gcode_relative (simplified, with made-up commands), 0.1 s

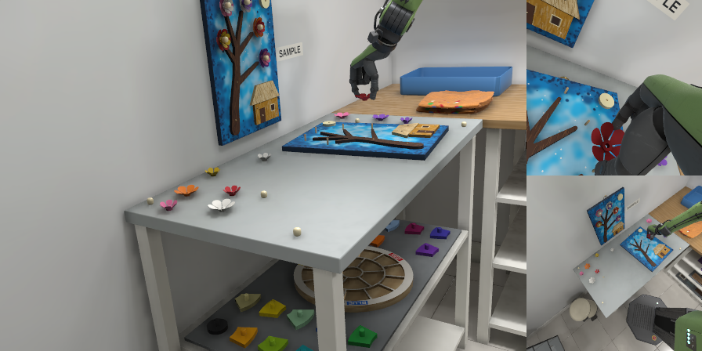R 204 -623 124, 1 0 -100, 51 -86 1, 28, tips 15 16 125, 15 74 126, 6 44 72, -10 40 64. Base. Camera 526 747 379, -1 -95 -32, -99 5 -10

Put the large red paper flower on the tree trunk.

G91 G1 X13.2 Y12.1 Z5.9 A0.2 B0.3 C2.7 S25.9
